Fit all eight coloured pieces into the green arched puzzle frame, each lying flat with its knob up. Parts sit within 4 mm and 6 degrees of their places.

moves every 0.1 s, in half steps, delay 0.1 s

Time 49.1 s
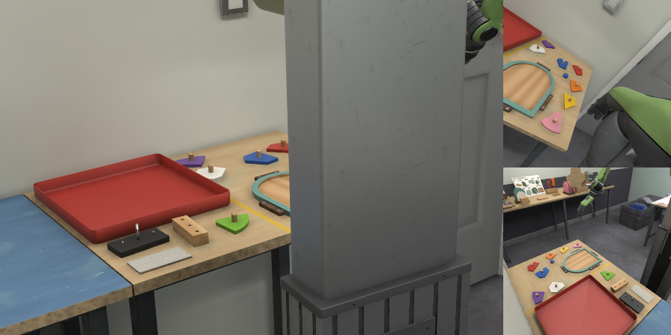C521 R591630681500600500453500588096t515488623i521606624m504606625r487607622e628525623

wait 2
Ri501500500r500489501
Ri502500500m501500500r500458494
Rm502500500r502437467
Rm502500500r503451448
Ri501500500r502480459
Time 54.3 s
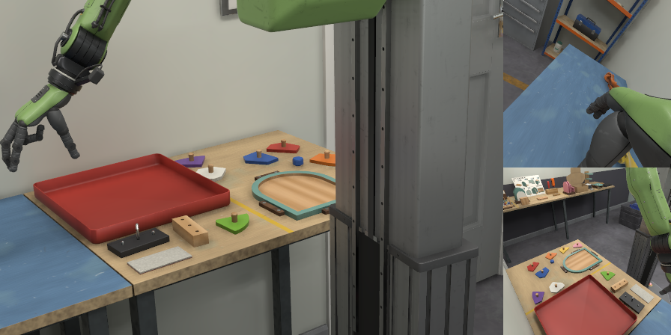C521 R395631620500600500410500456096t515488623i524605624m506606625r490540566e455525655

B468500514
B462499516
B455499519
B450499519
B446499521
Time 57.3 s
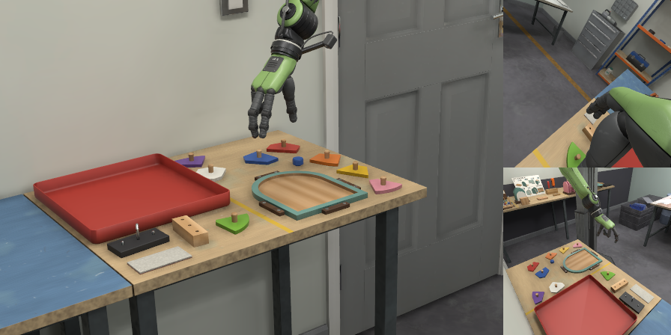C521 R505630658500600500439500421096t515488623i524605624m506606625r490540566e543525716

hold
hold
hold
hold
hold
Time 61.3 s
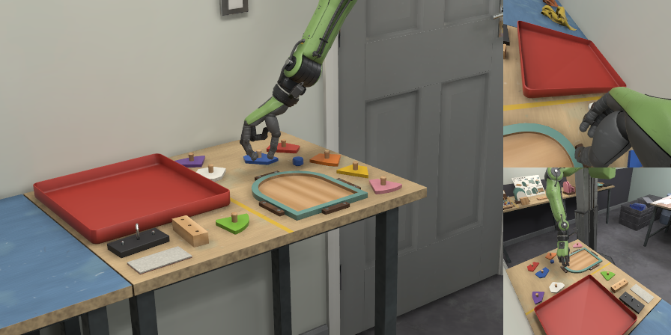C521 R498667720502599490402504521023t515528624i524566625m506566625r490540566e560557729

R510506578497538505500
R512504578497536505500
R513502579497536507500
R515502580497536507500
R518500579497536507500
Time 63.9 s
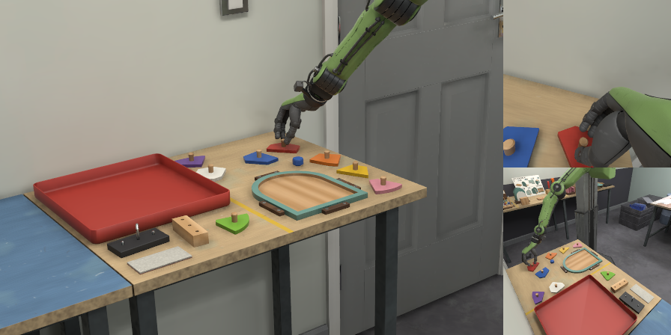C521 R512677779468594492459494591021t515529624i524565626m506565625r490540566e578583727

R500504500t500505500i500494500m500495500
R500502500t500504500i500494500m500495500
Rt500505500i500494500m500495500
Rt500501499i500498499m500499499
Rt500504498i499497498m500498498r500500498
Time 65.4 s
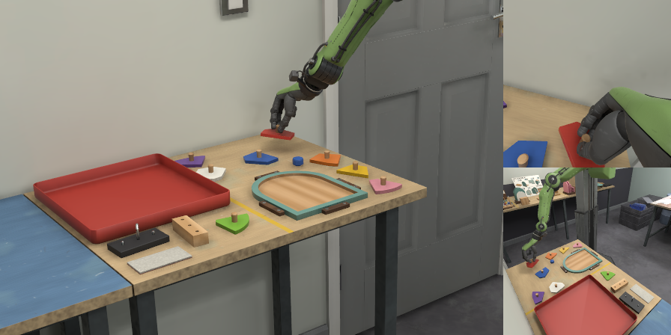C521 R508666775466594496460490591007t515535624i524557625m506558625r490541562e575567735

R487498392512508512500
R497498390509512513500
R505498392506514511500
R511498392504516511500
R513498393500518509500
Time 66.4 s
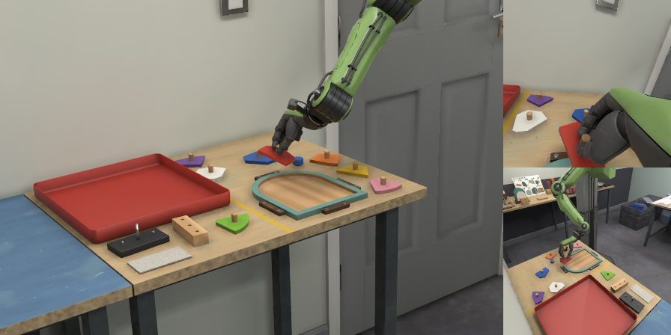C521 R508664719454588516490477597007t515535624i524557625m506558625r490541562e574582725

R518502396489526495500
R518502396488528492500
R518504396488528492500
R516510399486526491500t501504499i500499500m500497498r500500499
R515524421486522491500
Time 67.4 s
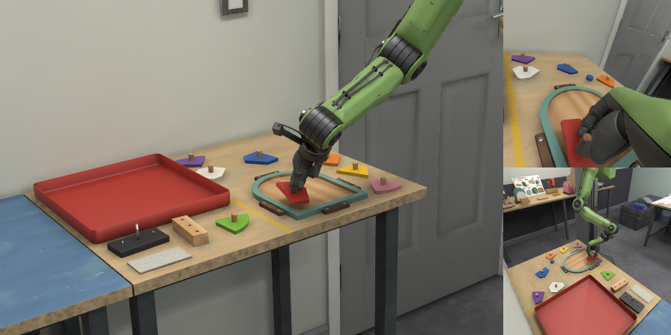C521 R515672678470594513525494597006t516536624i524556625m506558624r490541562e575607693

Rm500499500
hold
hold
hold
hold
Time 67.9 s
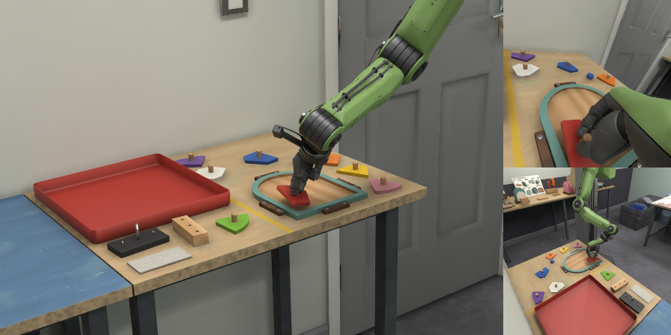C521 R516673678470595513525494597006t516536624i524556625m506558625r490541562e575607693

R496500498503494488500
R495500497507488477500
R494500495509488471500
R495500496507488472500
R496500498503492484500
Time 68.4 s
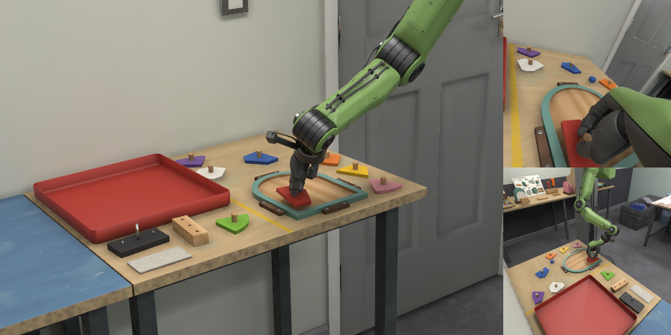C521 R515674678483597515517488598006t516536624i524556625m506558625r490541562e573607689

R500502500t499503499m500498499
R499510502498500499500
R500516500
R499516497498500499500
R499512497498500499500
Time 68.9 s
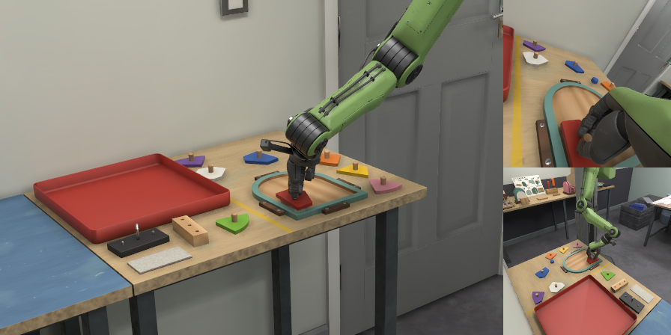C521 R515676678490598515513486598007t515536624i524556625m506558625r490541562e571607687

R498508499
R500506500t500502500
R500504500t500501500i500499500m500499500
Rt500499500i500501500m500501500
Rt500497500i500502500m500502500
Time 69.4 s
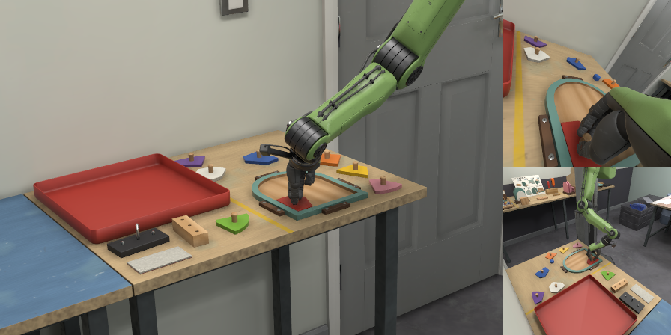C521 R515678677490598514513487598007t515536624i524557626m506559625r490541562e571607685

Rt500496500i500503500m500503500
hold
R500500500500500500500
hold
R500500500t500497501
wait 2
R502486501502500501500t500492501i500506500m500503500r500500502
R500470500504500502500t500491501m500504500r500499503
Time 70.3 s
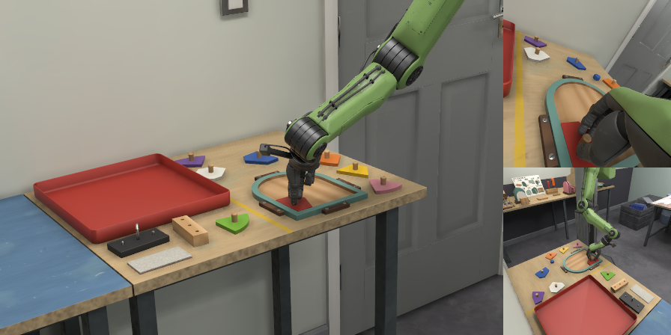C521 R515678677490598514513487598013t515533624i524560626m506562625r490541562e571607685

R486452491503500504500t500496500r500499503
R468444478502500505500t500501500r500499502
R442456464495504506500i499500500
R421474452488506507500r500500501
R411488445482506509500
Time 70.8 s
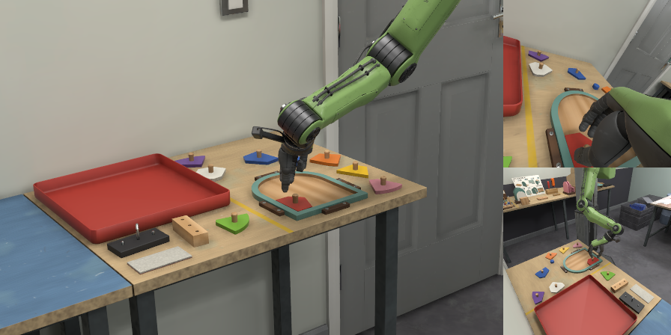C521 R508667673487598515514487598024t515527625i524566626m506566625r490540565e567605684

R410496447481506509500
R422502454481506509500
R436502461483506508500
R456502472486504507500
R471500482491502505500
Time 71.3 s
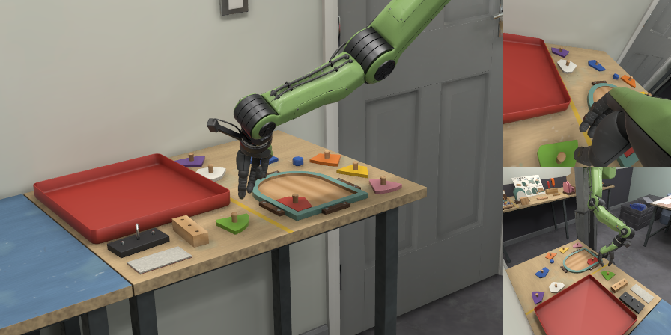C521 R486666660480598500521504598023t516528625i523566626m506566625r490540566e554598667

R486500491
hold
hold
R500500500
hold
hold
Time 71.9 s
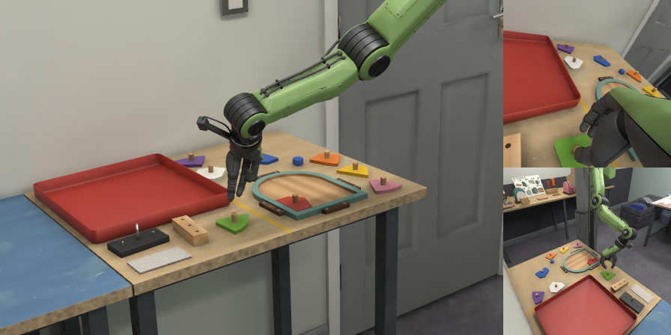C521 R482666657478597496521508597023t516528625i523566626m506566625r490540566e551596663

R500510500498500499500
R500524500497500501500
R502538501496500500500
R502544501494500499500
R500538500494500499500
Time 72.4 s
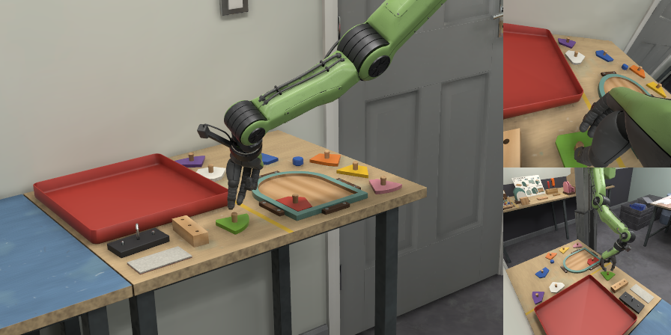C521 R482672658478597494521511597023t516528625i523566626m506566625r490540566e551596662

R500530500494500499500t499506500i500495500m500495500
R500520500i500494500
R500514500497500501500t500507500i500494500m500494500
R500506500t500506500i500493500m500494500
Rt500506500i500494500m500494500
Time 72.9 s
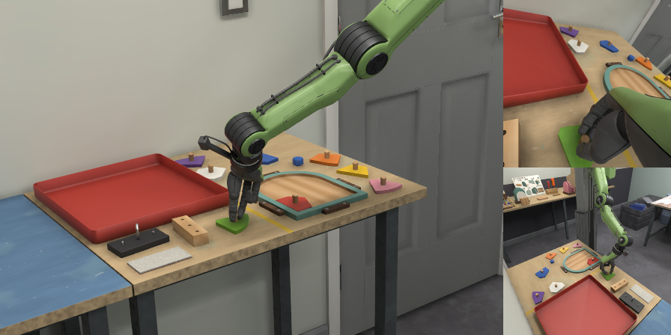C521 R482679657478597490521515597010t515534625i523559626m506560626r490540566e549594657

Rt500503499i500498499m500499499
Rt501506497i500498498m500499498r500500499
Rt501506498r500500498
Rm500498499r500500497
R500498500t500504499
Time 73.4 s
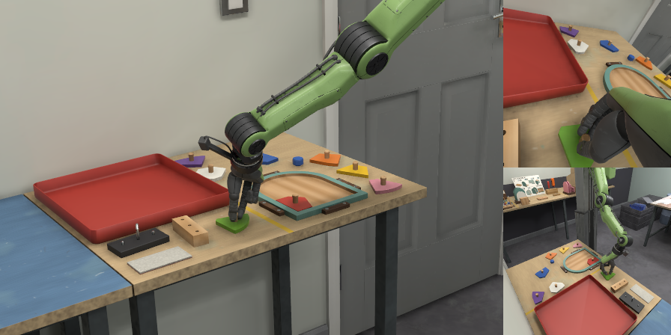C521 R482679657478597490521515597007t515536625i524558625m506559625r490540564e549594657

R500488500502500501500
R500474500504500500500r500501499
R497458501506494501500
R495448506508488502500
R497448516509478504500
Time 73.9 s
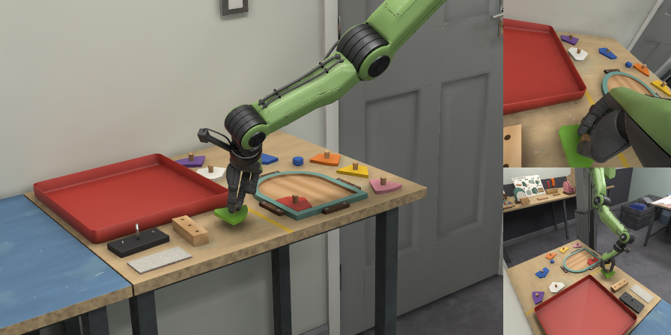C521 R481672658478597493518511598007t515536625i524558625m506559625r490541562e551595661

R499458522510470507500
R503474526507464508500
R507490528507464508500
R511496529507464508500
R511498529506464510500
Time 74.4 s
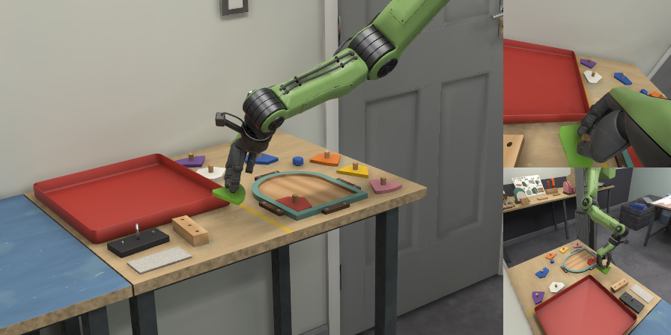C521 R482664664474596494489503599007t515536625i524558625m506559625r490541562e557600678

R513496528506464510500
R515496529506464507500
R517498530506462507500
R517498530506462507500
R519498531504464506500
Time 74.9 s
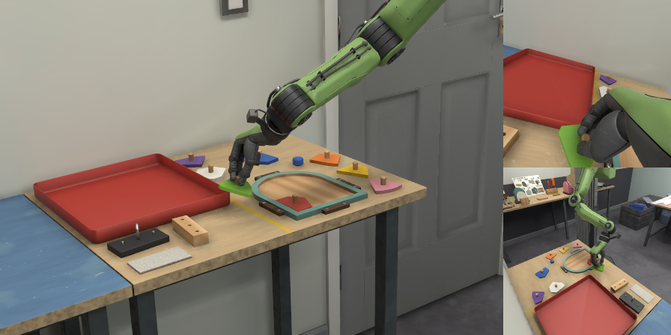C521 R485663672469595489456496590007t515536625i524558625m506559625r490541562e565598699

R520498534505464504500
R521498536503464504500
R520498538504462502500
R517500539503462499500t501504499r500500499
R516502541502462496500
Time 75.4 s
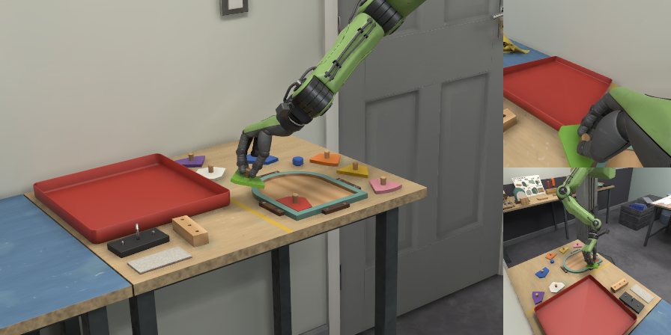C521 R491663681471594483428491569007t515536625i524558625m506559625r490541562e568586718

R515504543501464494500
R514504544501464489500
R513504544501464487500
R513506544502466486500
R515506543501468483500
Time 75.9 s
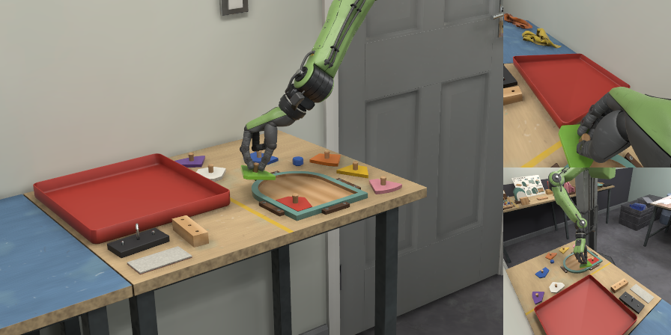C521 R495664692486596476409497541007t515536625i524558625m506559625r490541561e563567727

R515506543501468483500
R518506546502466481500
R522504548502466481500
R526502548502468481500
R531502548501468483500
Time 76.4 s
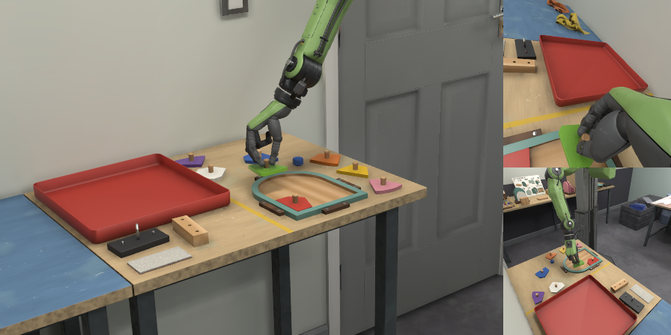C521 R501666705510597477401513511007t515536625i524558625m506559625r490541561e558556728

R539504549503468484500
R549506547506470487500
R551518537504478495500
R546532524503488504500
R526532510501496507500
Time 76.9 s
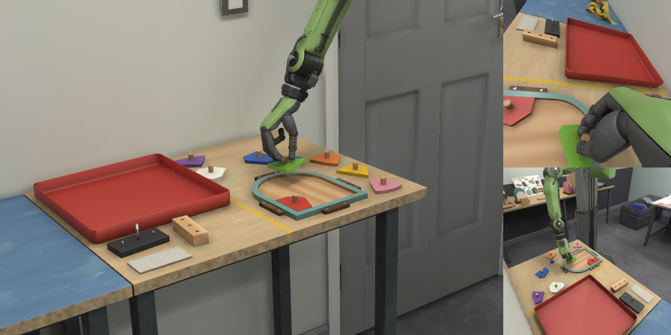C521 R513669716524596484403522488007t515536625i524558625m506559625r490541561e560554730

R506522501500500509500
R499512497
hold
hold
hold
